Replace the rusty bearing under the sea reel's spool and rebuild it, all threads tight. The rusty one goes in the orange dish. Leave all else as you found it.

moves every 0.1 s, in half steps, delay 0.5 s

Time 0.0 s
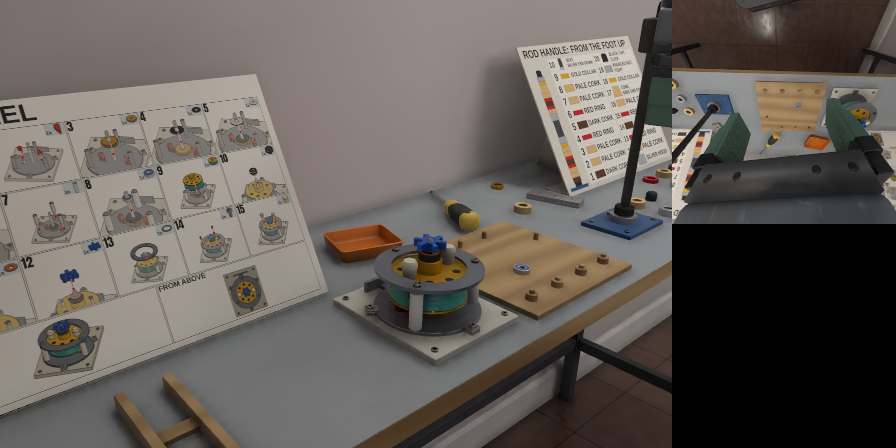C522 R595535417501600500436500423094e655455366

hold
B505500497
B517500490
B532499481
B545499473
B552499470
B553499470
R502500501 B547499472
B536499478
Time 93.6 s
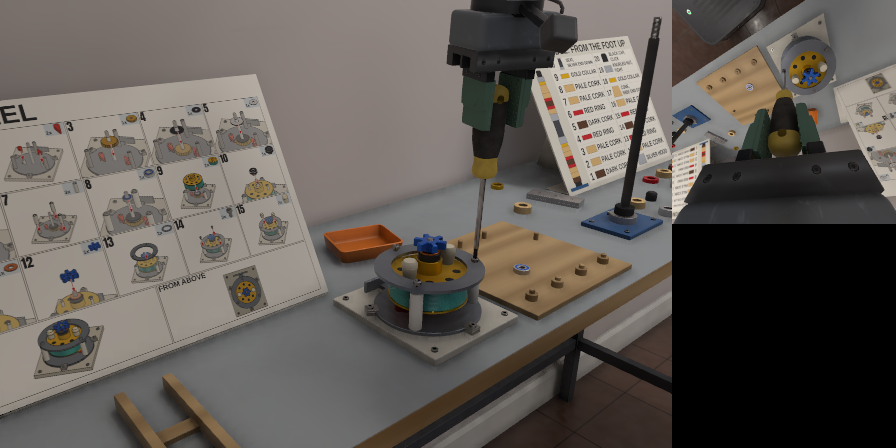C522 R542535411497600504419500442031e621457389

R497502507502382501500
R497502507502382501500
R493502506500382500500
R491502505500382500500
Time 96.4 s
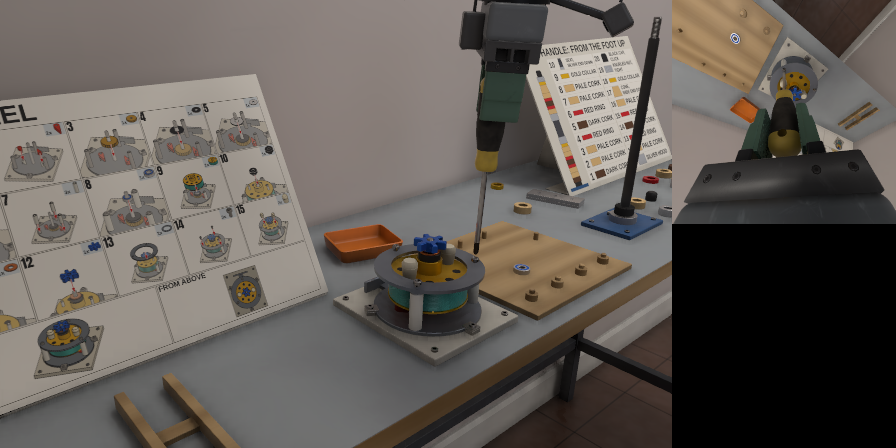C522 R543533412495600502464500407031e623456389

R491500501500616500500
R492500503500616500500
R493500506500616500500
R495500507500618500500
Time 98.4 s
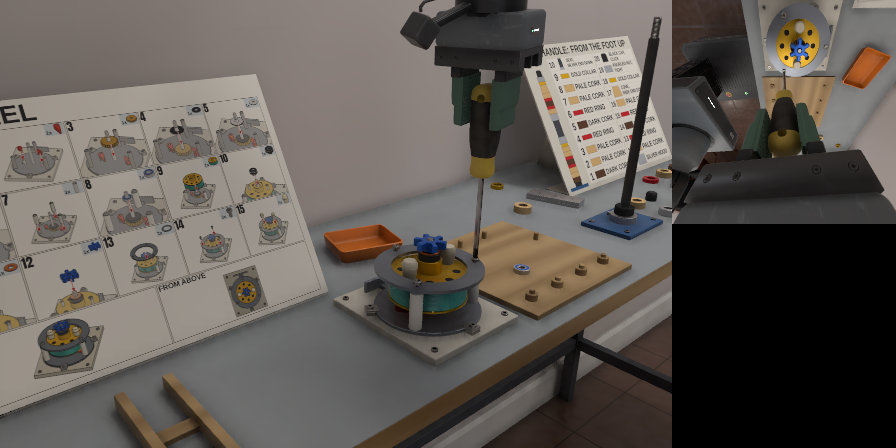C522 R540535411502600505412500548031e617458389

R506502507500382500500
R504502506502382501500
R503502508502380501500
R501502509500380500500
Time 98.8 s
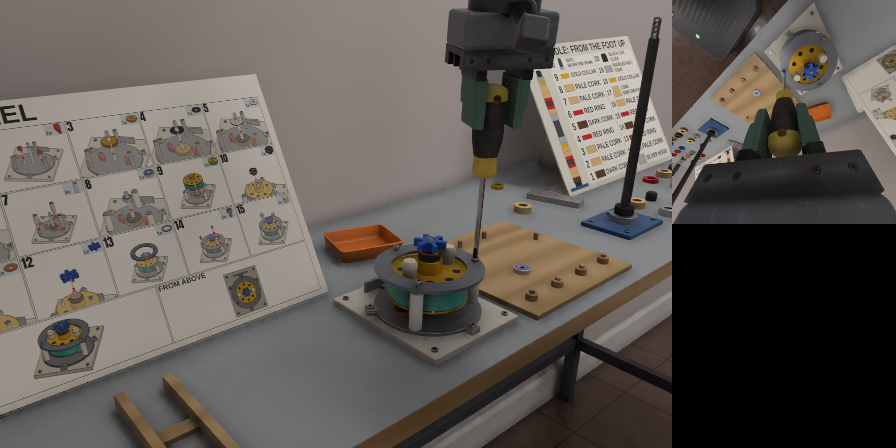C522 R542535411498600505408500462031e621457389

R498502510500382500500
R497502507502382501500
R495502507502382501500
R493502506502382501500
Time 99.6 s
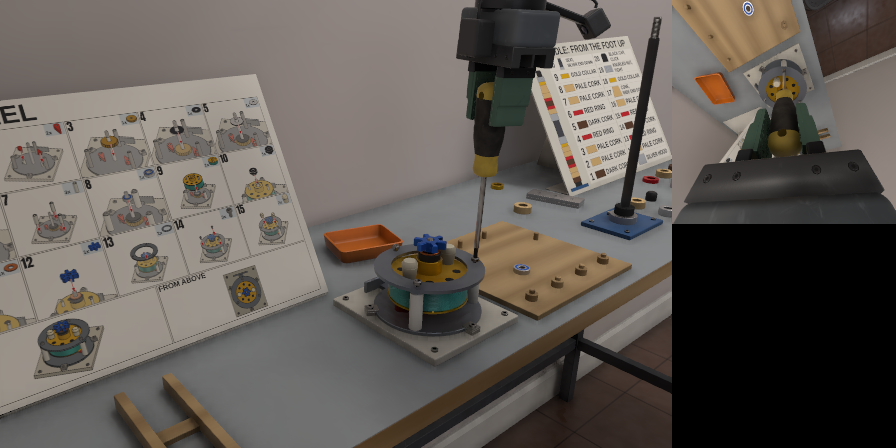C522 R543535414495600497548500412031e622457390

hold
R500504500500496500500
hold
hold
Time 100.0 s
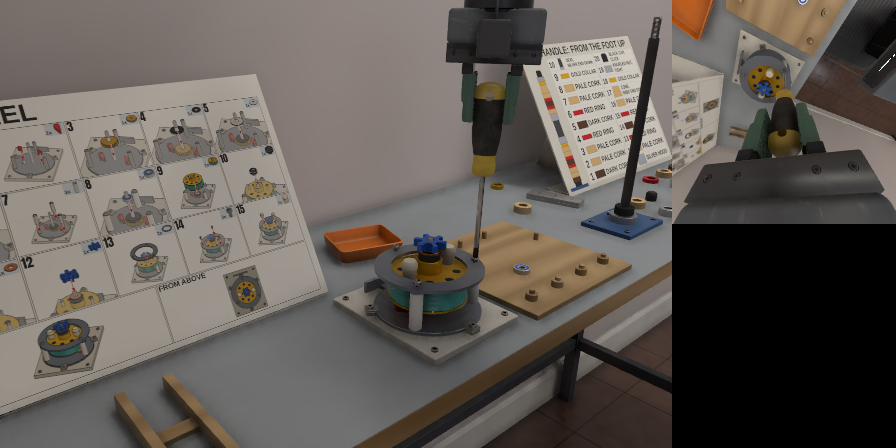C522 R541535415499600494600500493031e617458392

R500496500500508500500
R502490501500520500500
R504488500500558500500
R507492499500596500500
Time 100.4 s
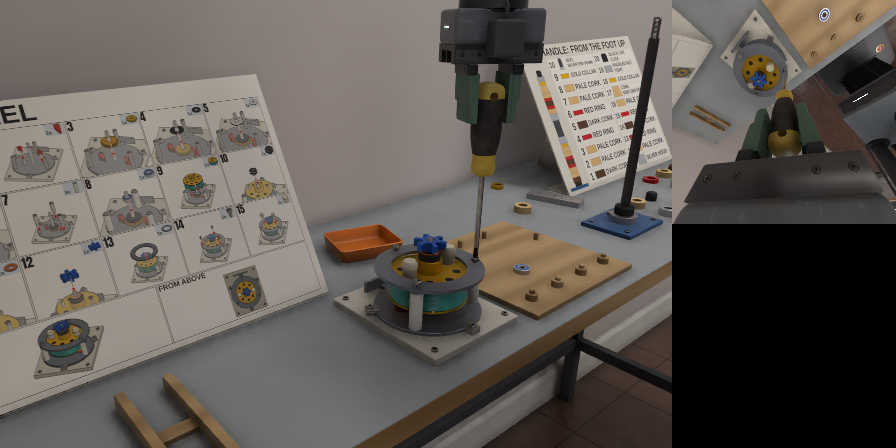C522 R541534415500600494599501514031e617458392

R508498497498614499500
R507498494498616499500
R505498493500616500500
R505500493500618500500
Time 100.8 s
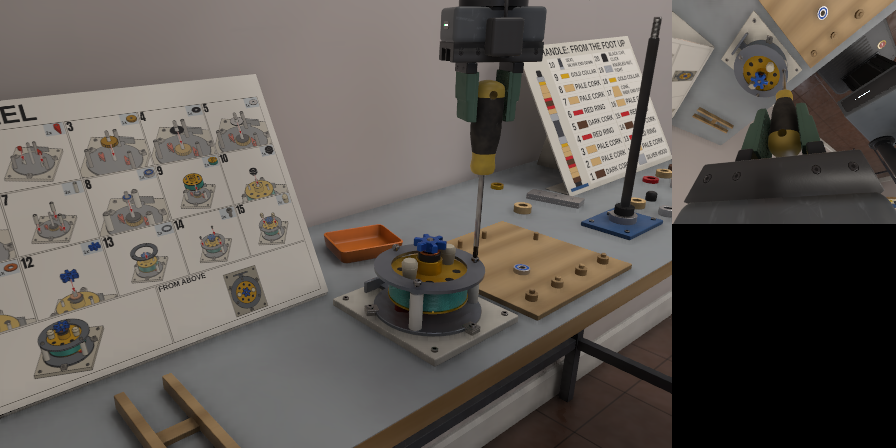C522 R541534415500600495600501507031e618458392

R503500493498618499500
R501500492498618499500
R499500491498616499500
R497500492500616500500
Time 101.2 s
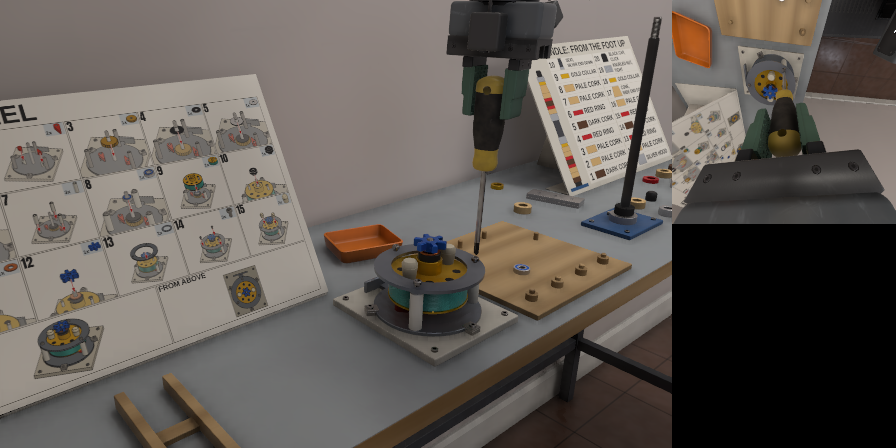C522 R543533414496600496575500434031e621457390

R496500494500618500500
R494500493500618500500
R493500495498616499500
R493500497498616499500
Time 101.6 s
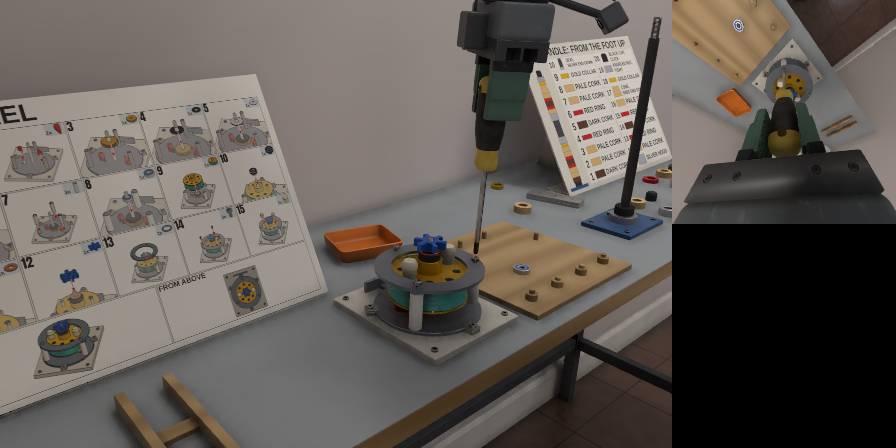C522 R543533413495600501496500400031e623456389

R491500501500618500500
R491500501500618500500
R493500501500618500500
R494500504500616500500
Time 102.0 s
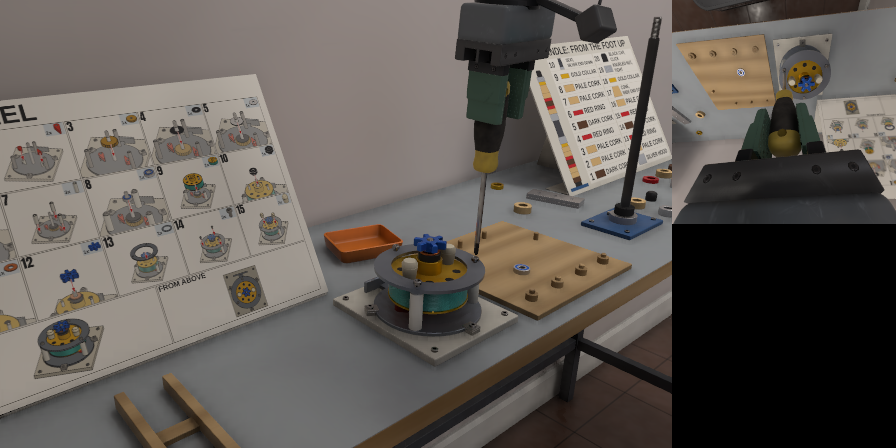C522 R542533411498600505414501449031e621457389

R495500507500616500500
R494498508500618500500
R496500509500618500500
R499502508500608500500
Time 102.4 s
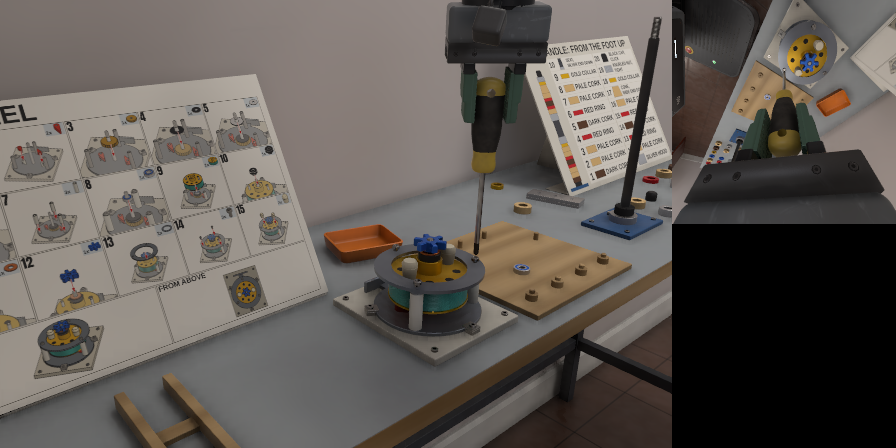C522 R540533411503600505406501534031e617458389

R500506504500568500500
R500510500500516500500
R502508496500454500500
R501504492500406500500
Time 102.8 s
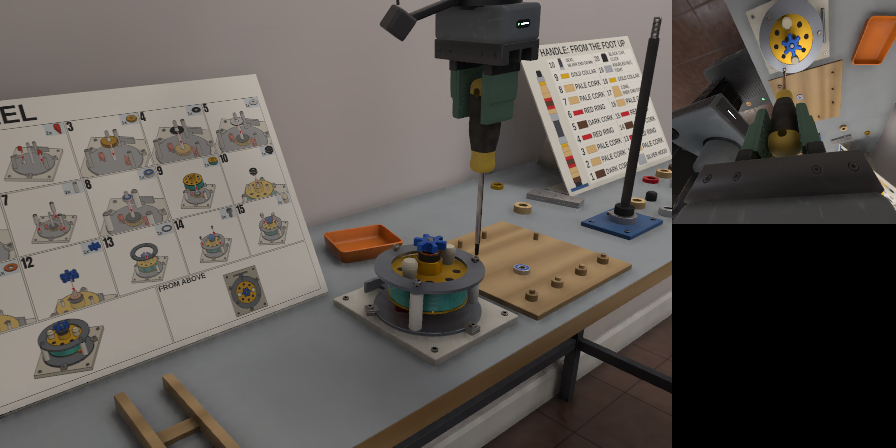C522 R539533412506600501467501594031e614459391

R503504493500384500500
R505504493500380500500
R507504494500380500500
R507504494500380500500
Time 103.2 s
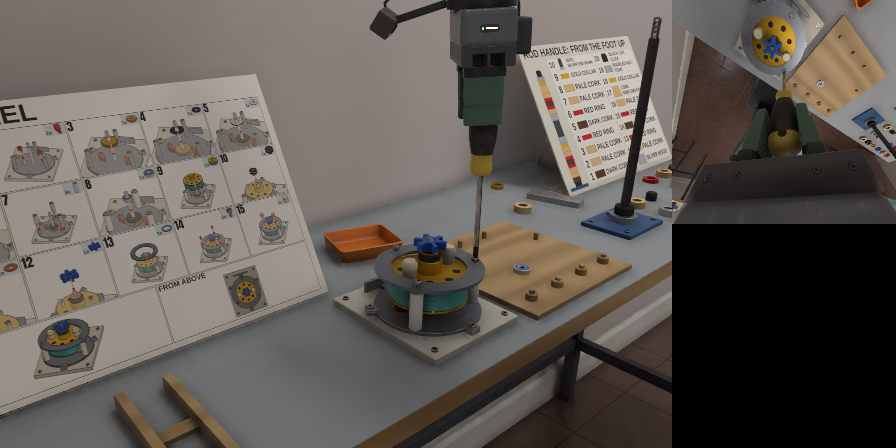C522 R539534413505600499501501600031e614459391

R508504497500380500500
R509502499500380500500
R508502501500380500500
R508502501501380498500
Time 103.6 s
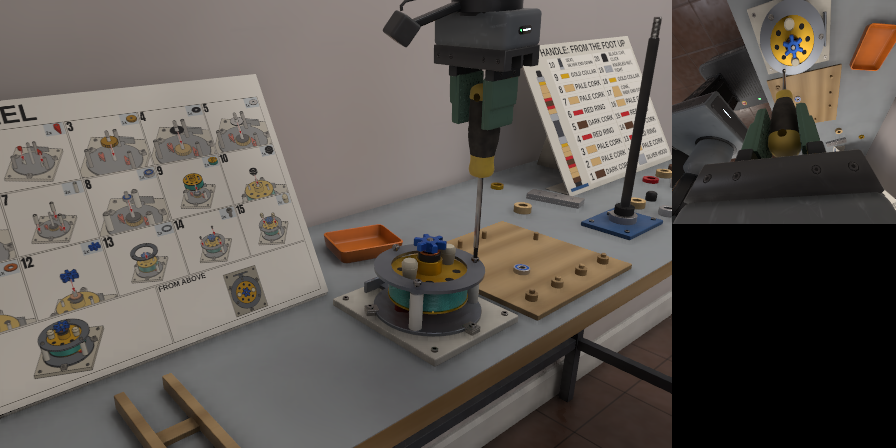C522 R540534411504600504426500567031e616458390

R507502503502380501500
R507502505500382500500
R505502509500382500500
R503502508500382500500
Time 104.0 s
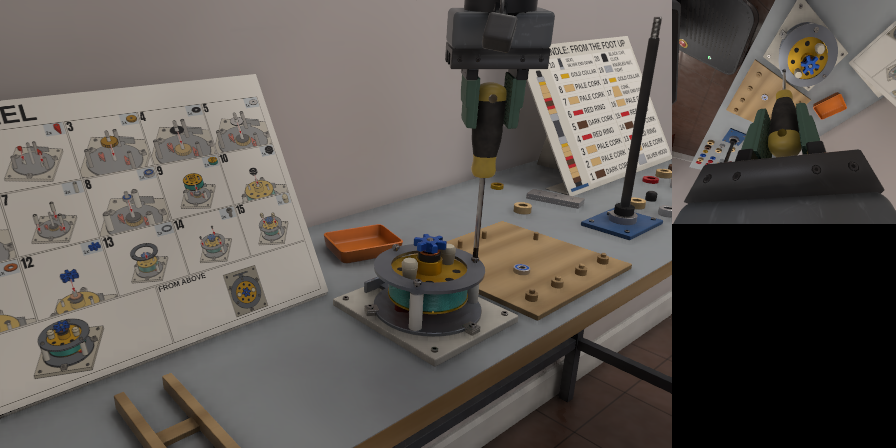C522 R541534411500600505400500495031e619457389

R501502509502382501500
R499502508502382501500
R497502507502380501500
R495502507502382501500
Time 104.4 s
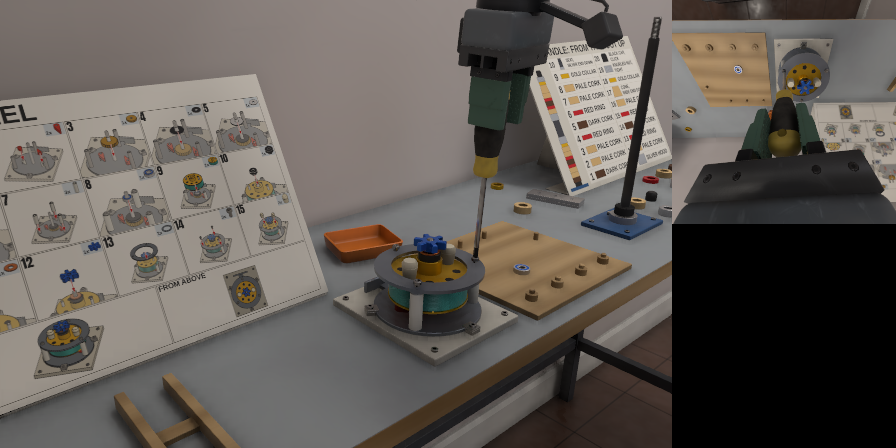C522 R543534412495600503451500413031e622456389

R493502506500382500500
R493502506500382500500
R492502503500382500500
R493502501502390501500
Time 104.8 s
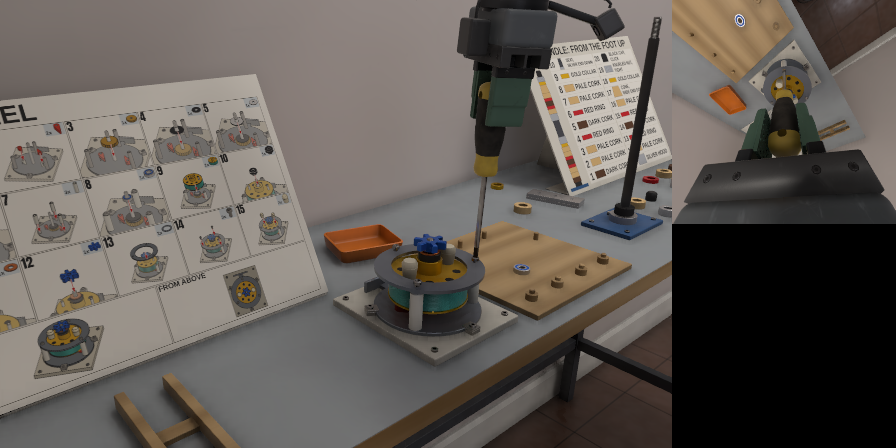C522 R543534414495600498538500407031e622457390

R496502500500430500500
hold
R500502500500496500500
hold
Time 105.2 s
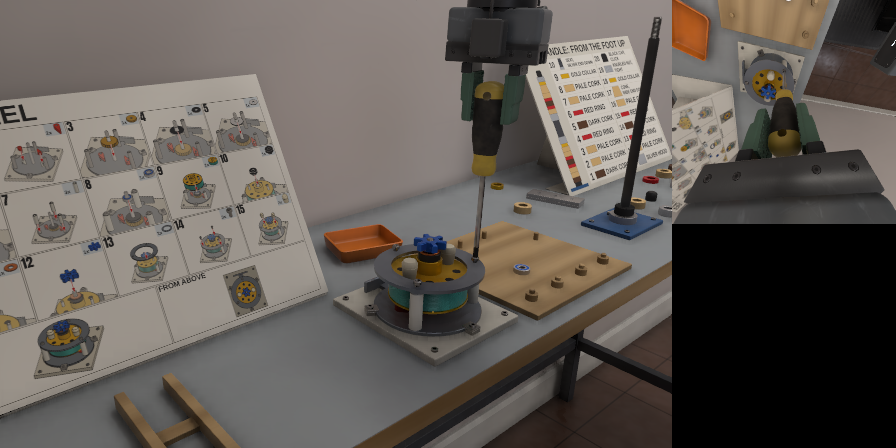C522 R542534415497600495592500461031e619457391

R500502500500502500500
R500496500500508500500
R503490499500520500500
R505488498500558500500
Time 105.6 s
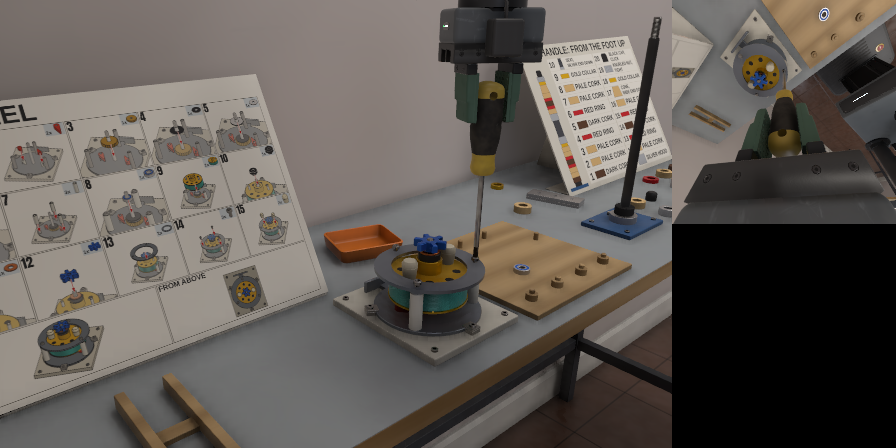C522 R541534415500600494599501514031e617458392

R507492499500596500500
R507498499500612500500
R506500496498616499500
R506498492498616499500
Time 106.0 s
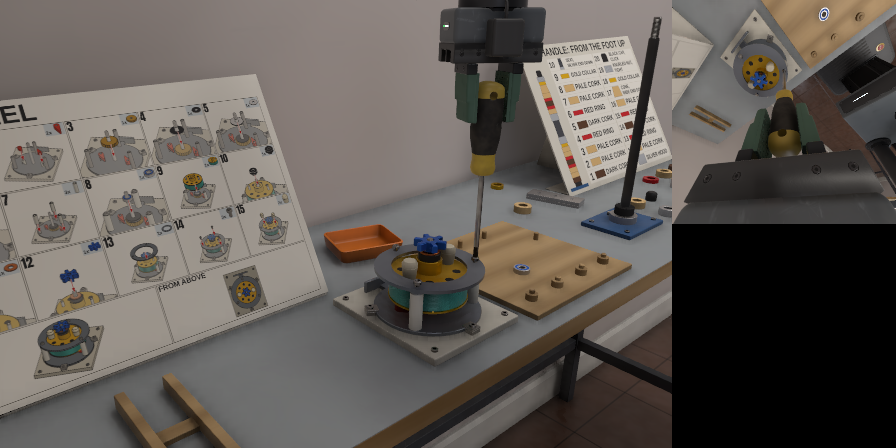C522 R541534415500600494599501512031e617458392

R506498492500616500500
R503500493500618500500
R500500494498618499500
R499500491498616499500
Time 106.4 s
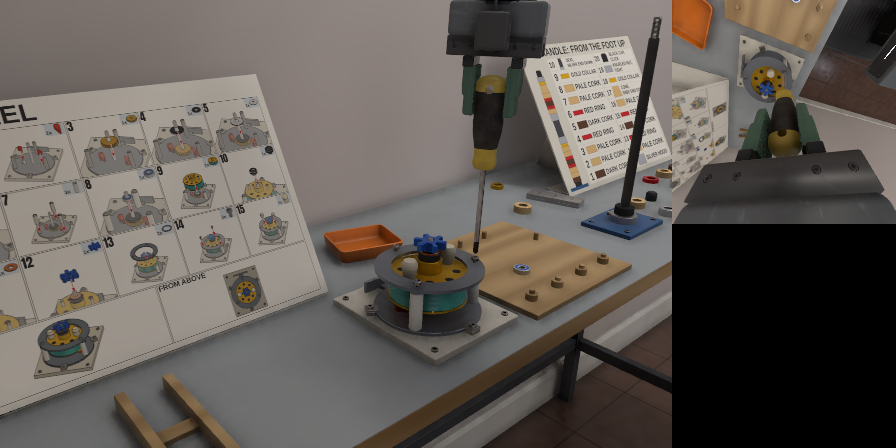C522 R542533415497600495588501452031e620457391

R498500490498616499500
R496500494498618499500
R493500495500618500500
R493500495500618500500
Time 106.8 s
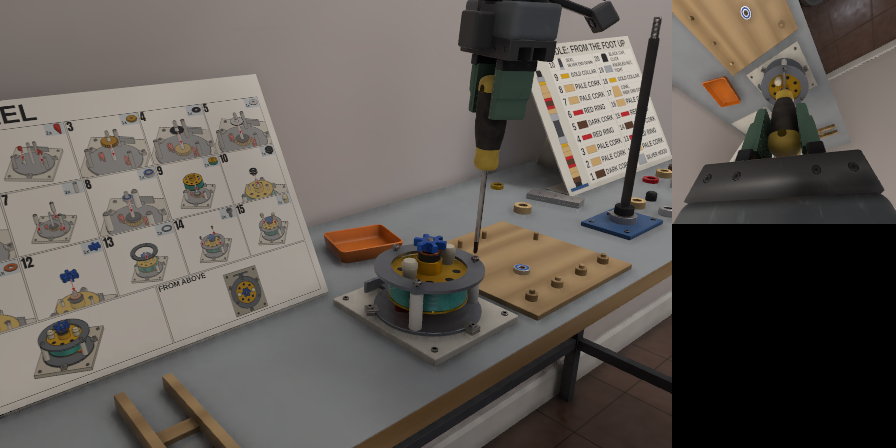C522 R543533413494600500507501400031e623456389

R493500497500618500500
R491500501498616499500
R491500501500616500500
R492500503500618500500
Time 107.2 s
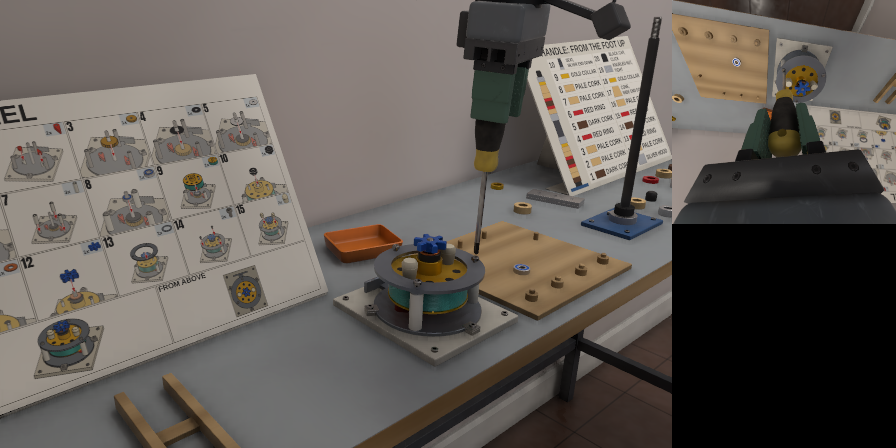C522 R543533412497600504428500431031e622457388

R492500503500618500500
R493500506500616500500
R497498507500616500500
R499500508500618500500
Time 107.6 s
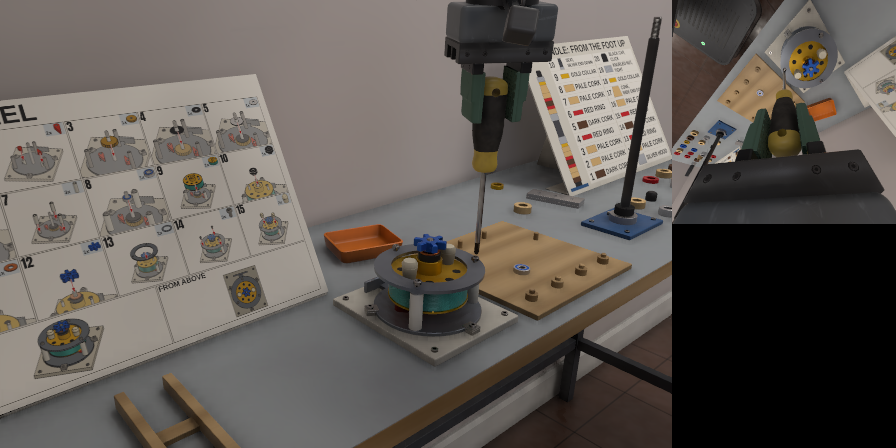C522 R541533411501600505400501501031e619457389

R499500508500610500500
R500506506500568500500
R499512502500516500500
R500510496500454500500
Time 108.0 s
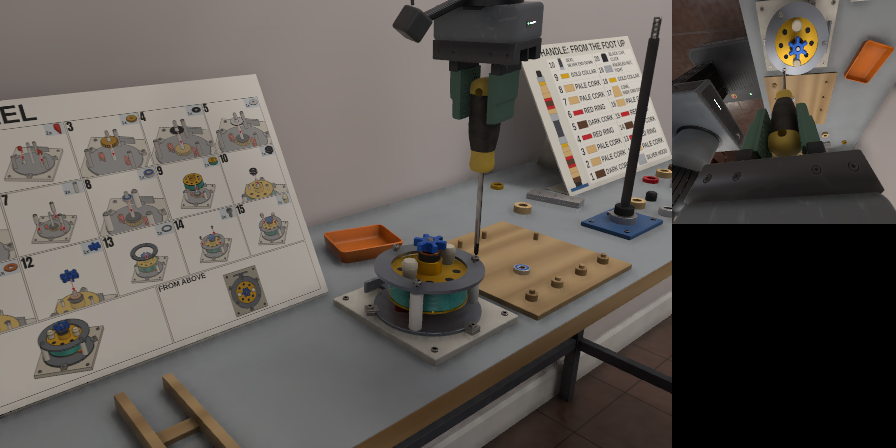C522 R539533412505600503447501585031e615459390

R501504492500406500500
R504504491500386500500
R505504493500382500500
R507504494500382500500
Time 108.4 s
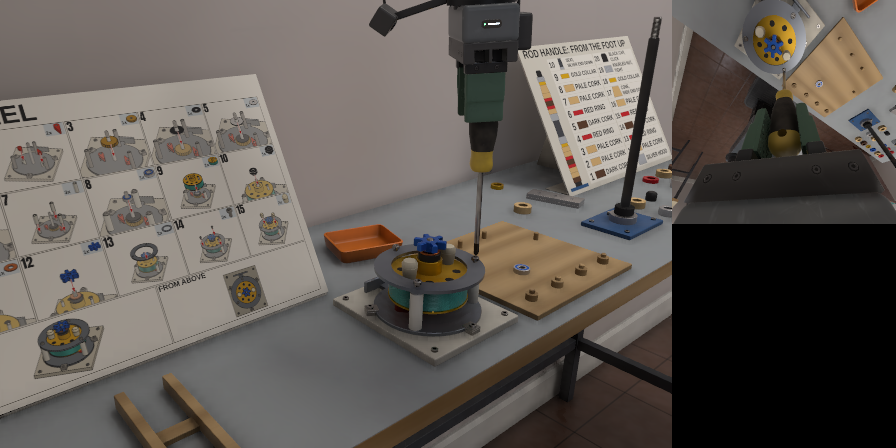C522 R539534413506600499507501600031e614459391

R509504495500380500500
R508504497500380500500
R507504499501382498500
R508504501501382498500
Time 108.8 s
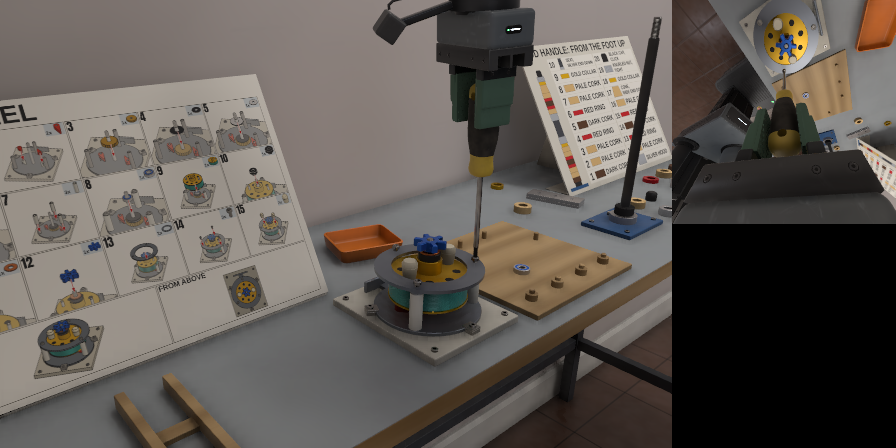C522 R539534412505600502452500588031e615459390

R510504502500380500500
R509504504500380500500
R507504505500382500500
R504504506500382500500
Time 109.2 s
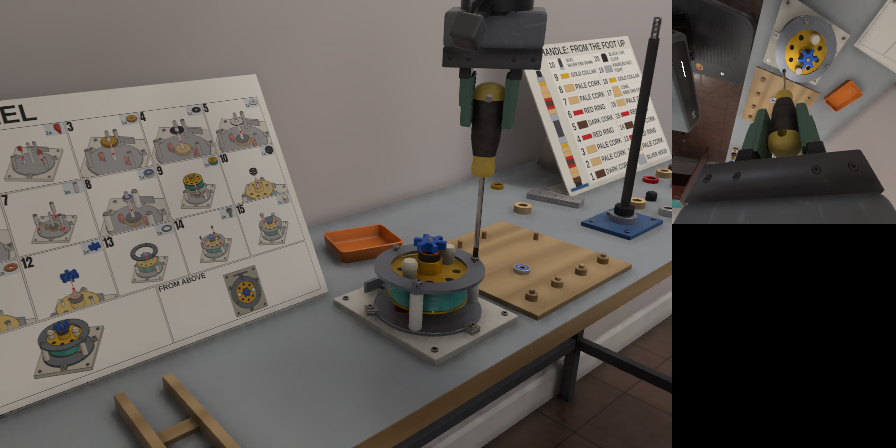C522 R541534411501600505400500508031e619457389

R503504508502380501500
R501504509502380501500
R501504509502382501500
R497504507502382501500
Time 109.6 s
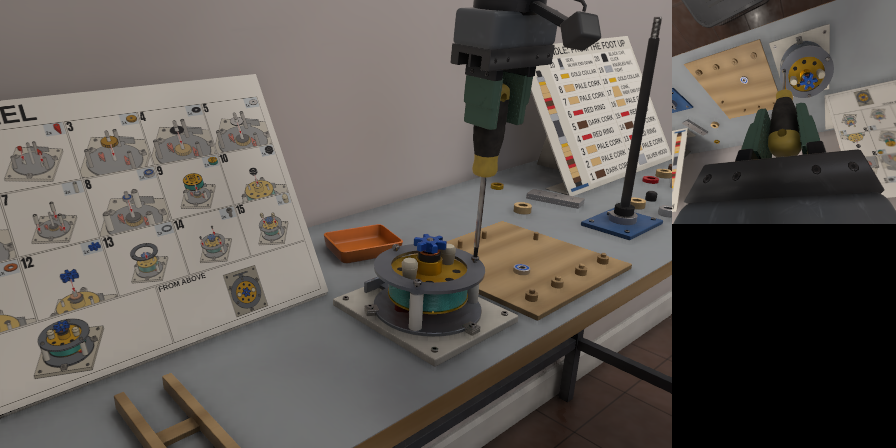C522 R543534411496600504431500428031e622456389

R495504507503380499500
R494504508501380498500
R493504506500380500500
R494504504502382501500
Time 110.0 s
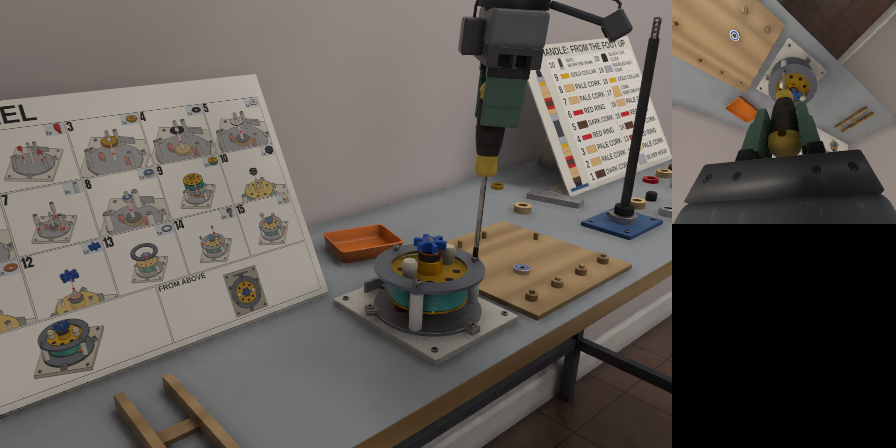C522 R543534413494600499512500401031e622456389

R493504501502382501500
R491504501500380500500
R490504498500380500500
R493504495502380501500
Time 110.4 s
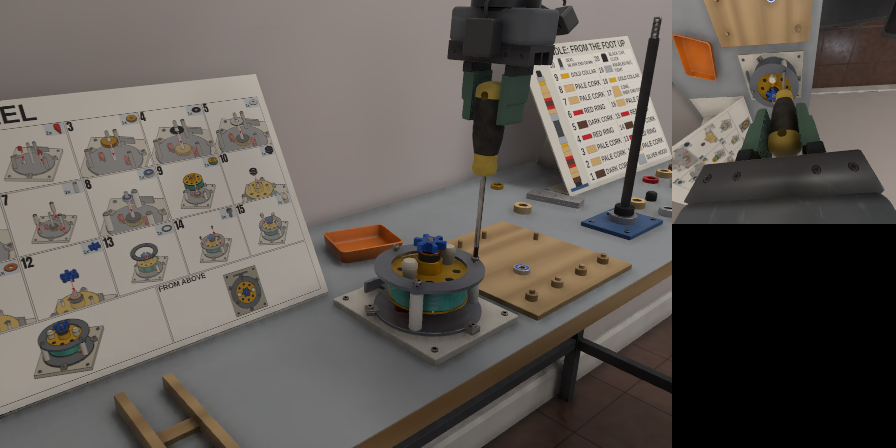C522 R542534415497600495585500447031e619457391

R494504493502388501500
R497504497500430500500
hold
hold
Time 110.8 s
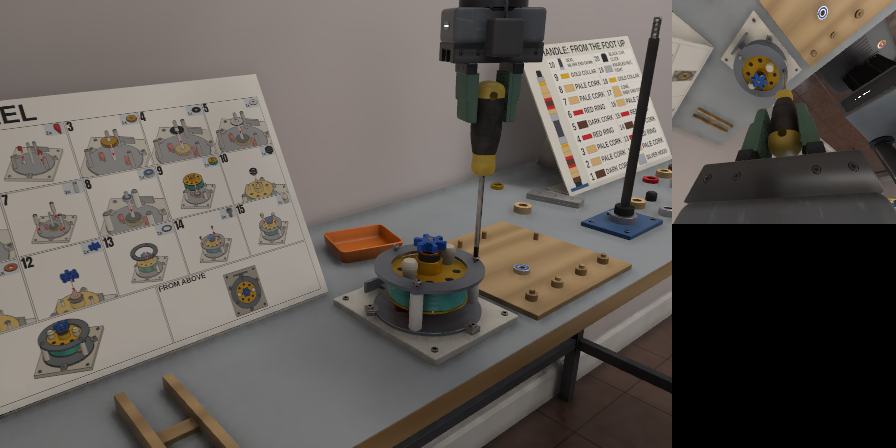C522 R541534415502600494595500532031e616459392

R500504500500498500500
hold
R500498500500500500506
R500476504501504503500
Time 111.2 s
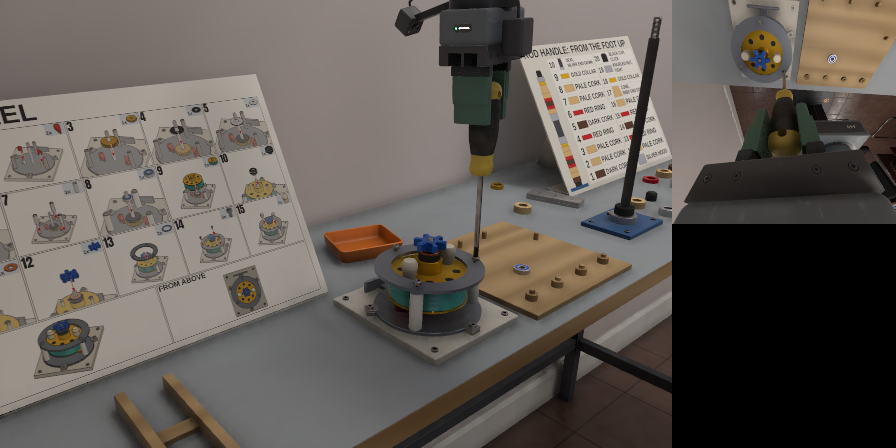C522 R540534414504600497557500582031e614459392

R501450518504508506500
R506456559509518510500
R507478603514526514500
R509492625515530517500
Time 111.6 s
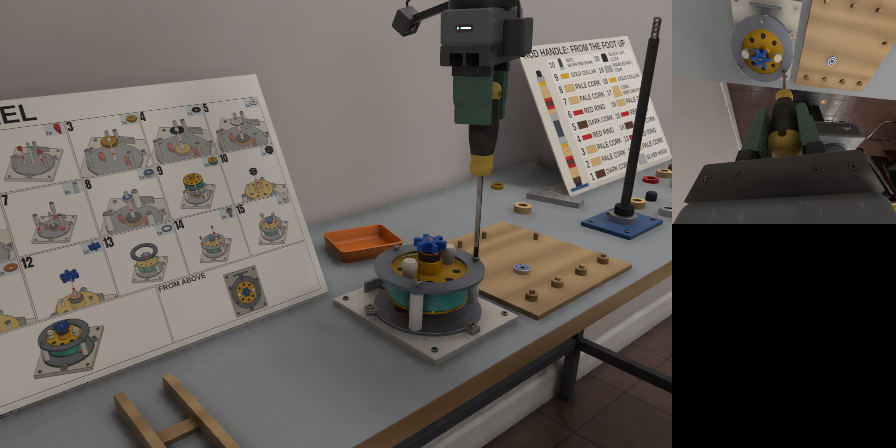C522 R540534414504600496557500582031e614459392

R512496628515530515500
R513498631516528513500
R513500631519528512500
R513500631519530512500
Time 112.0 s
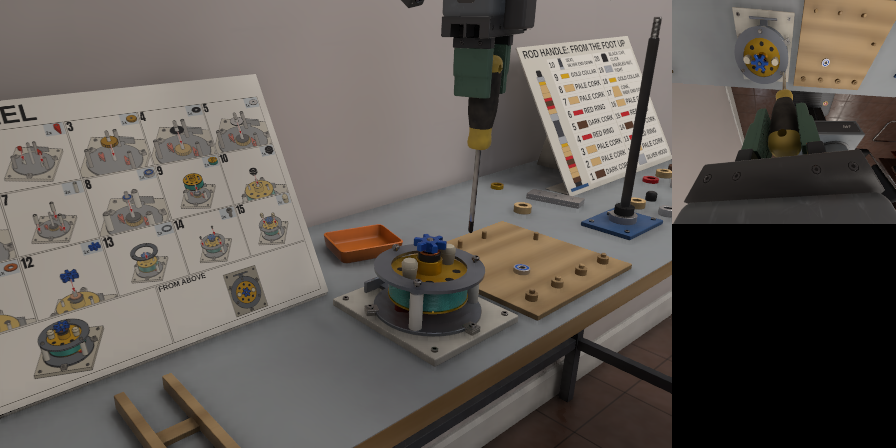C522 R540527423499600501565500576031e618458393

R513500631519530512500
R512500633520530510500
R513498631520528508500
R515498630521528507500
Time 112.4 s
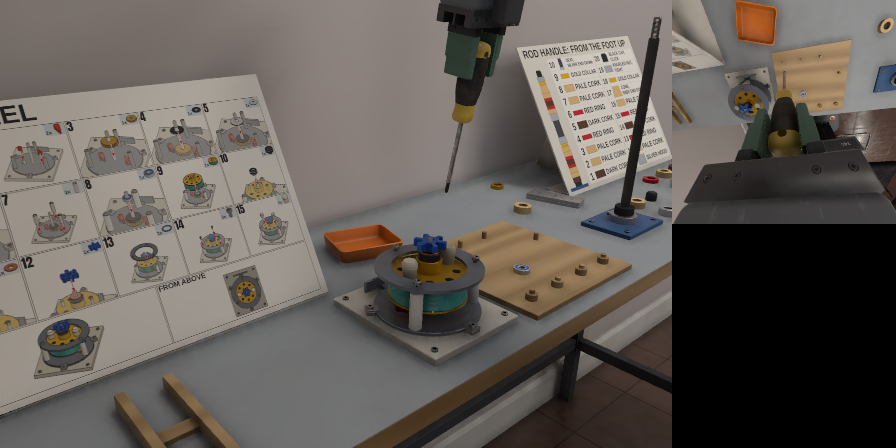C522 R543526451489598513580501560031e617460400

R515502625521530507500
R512520602521528507500
R509538573520524504500
R504550538512514503500
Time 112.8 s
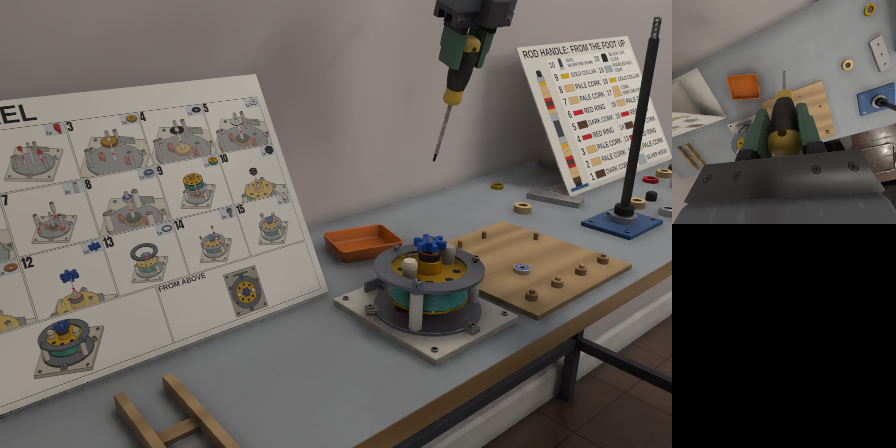C522 R546526476486595528590501543031e615463407

R499558513
R498560499
R499560497
R500558500
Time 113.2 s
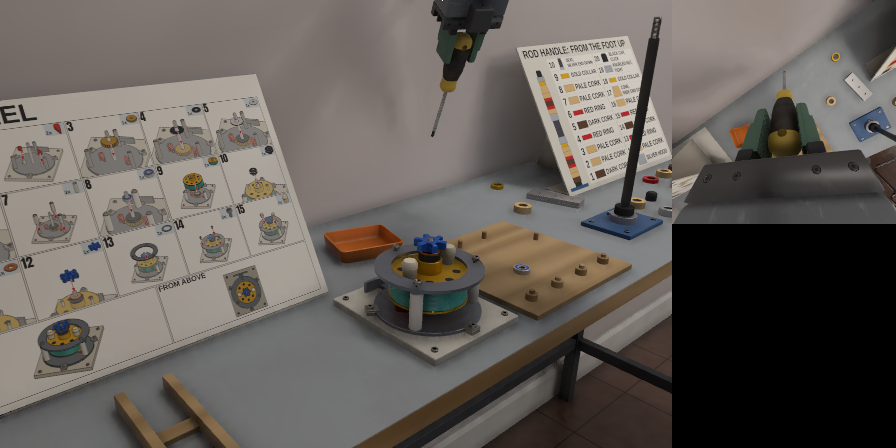C522 R549529504490588546598500520031e609471420

R500558500
R501556498
R500550496
R503544477494500498500
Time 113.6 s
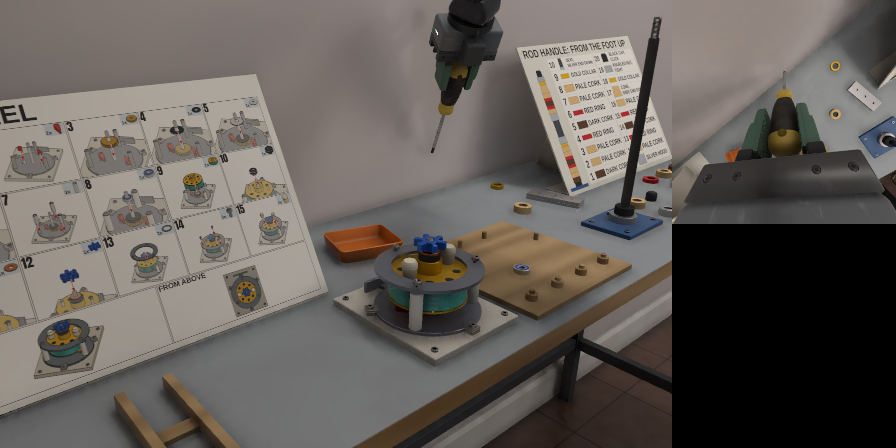C522 R550539507491587549599500517031e608473422

R506538459488500497500
R509538452484500498500
R508548454480500496500
R509548458482500497500
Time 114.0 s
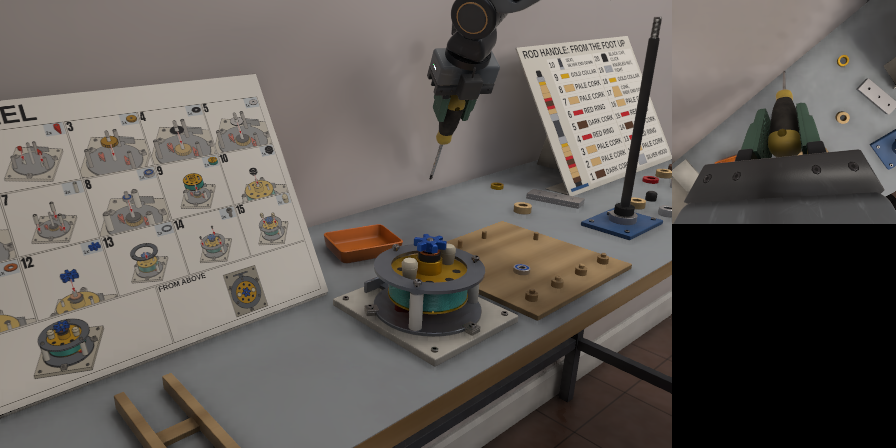C522 R550554507491587549599500517031e605477425

R508550460484500498500
R506554466484500496500
R505556472484500496500
R504558474484500498500
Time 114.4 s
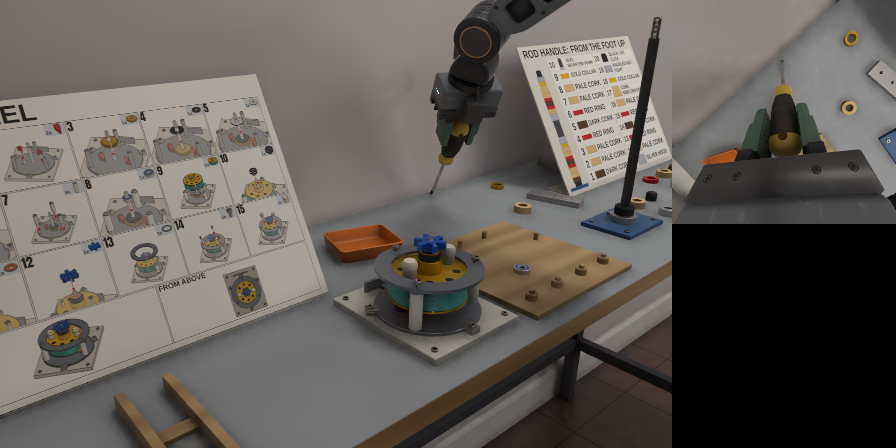C522 R551562499493591542599500517032e604476423

R505560478484500498500
R502562484484500498500
R502558490486500498500
R502536494490500498500
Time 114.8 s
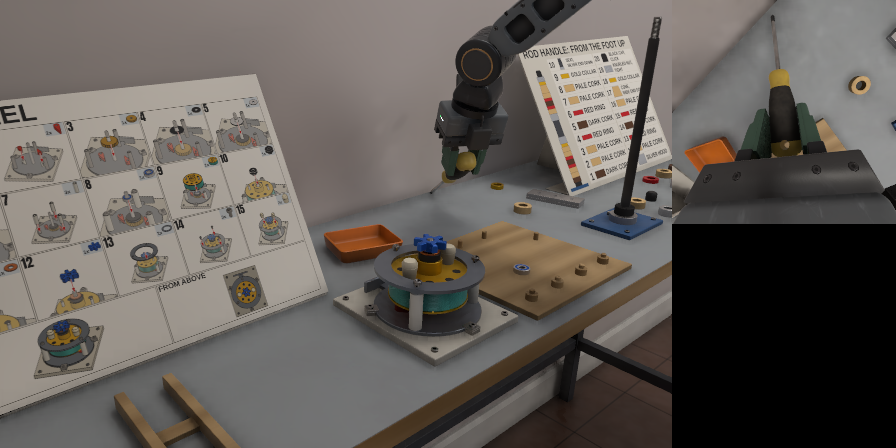C522 R552574491495595531599500517032e602479425

hold
hold
R500500500500500500521
hold
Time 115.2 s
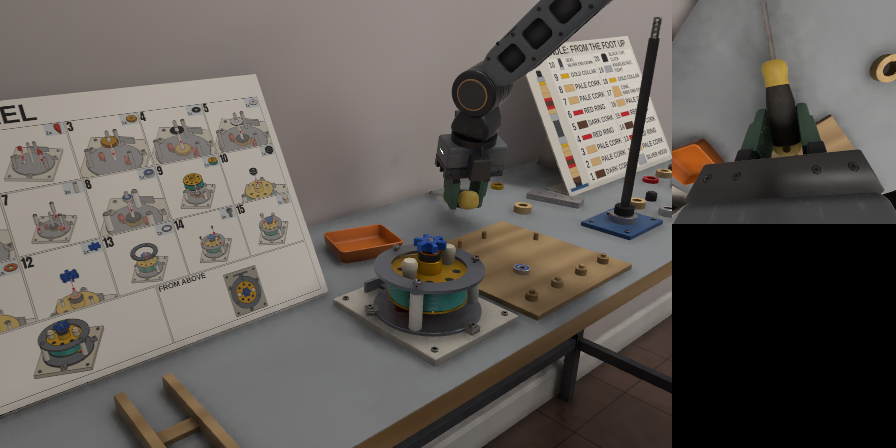C522 R553585487497598521599500517032e600483428

hold
hold
hold
hold
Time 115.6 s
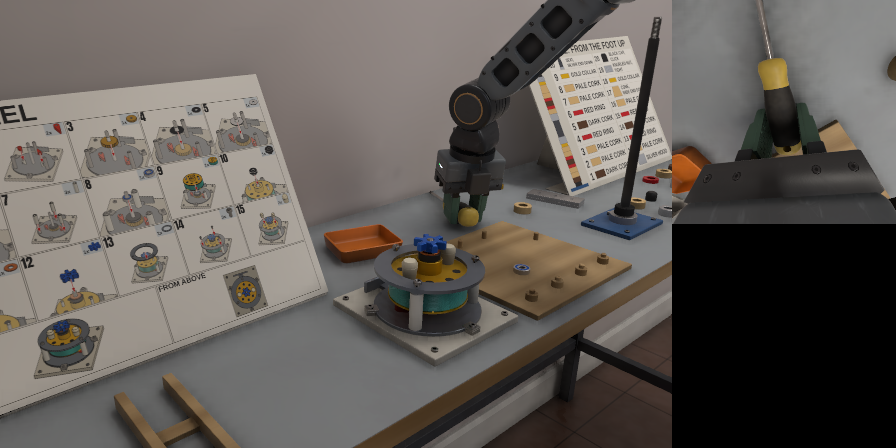C522 R553590486497598517599500517032e598486430

hold
hold
hold
hold
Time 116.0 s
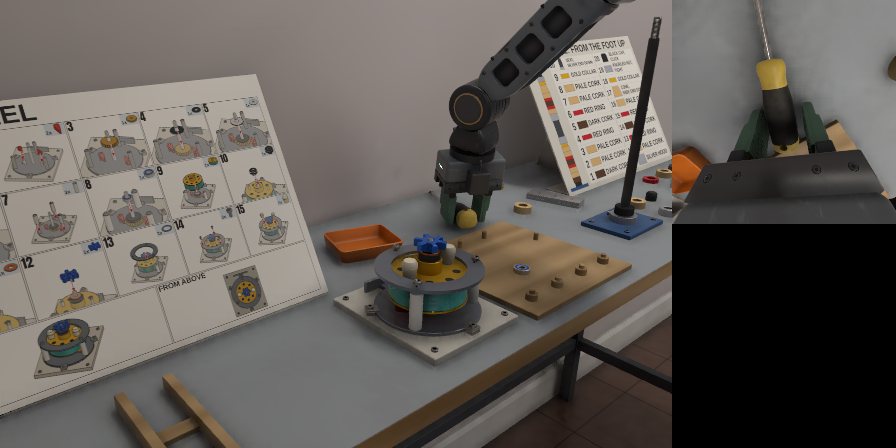C522 R553590486497598517599500517052e598486430

R500470500
R500438496500502500500
R493424480497508501500
R485428457496514500500
R474450422494518500500
R464474390492522499500
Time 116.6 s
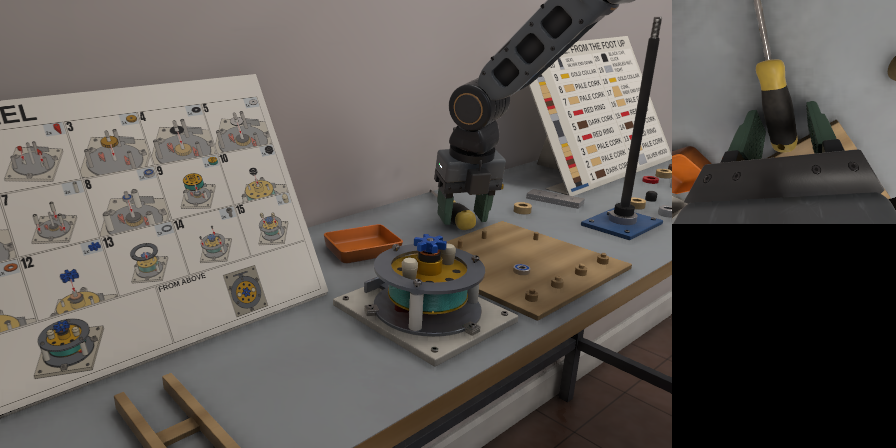C522 R553588486498599517599500517053e599485429

R458488376492524499500
R457488374492524499500
R457488374491524501500
R457488374490524502500
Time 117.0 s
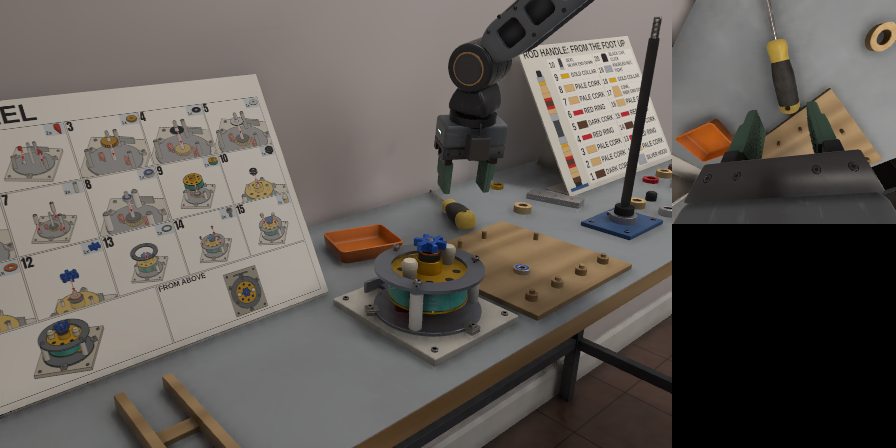C522 R551574479498599516600501509053e602478424

R457488374491524501500
R457486374491524501500
R456488376490524502500
R461494386492522503500
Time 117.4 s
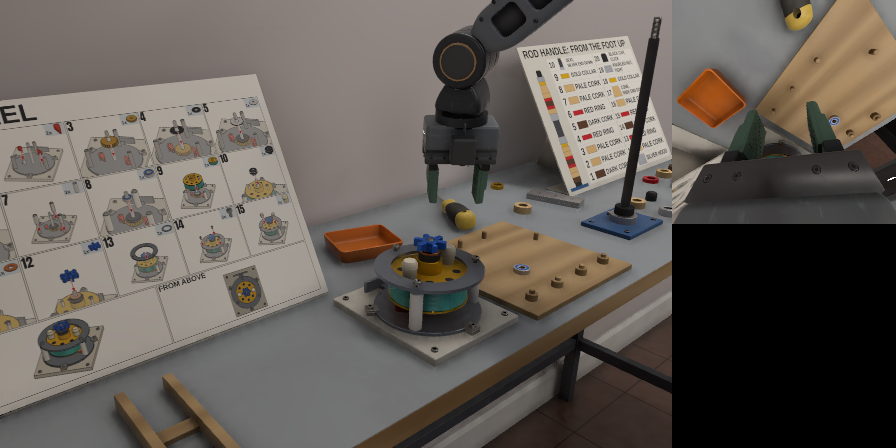C522 R540570449501600509599500489053e599471409

R473516424495516502500
R488536462495512502500
R494528489
R499510497
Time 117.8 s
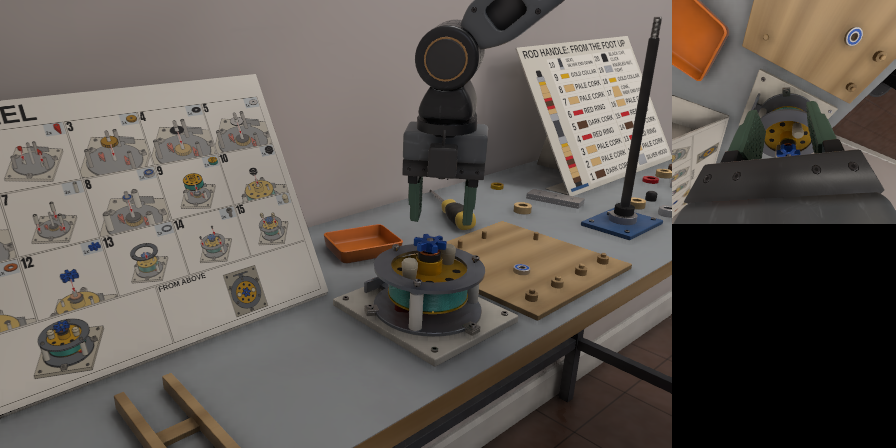C522 R531567422501600503596500471053e597470398

hold
R500500500
hold
hold
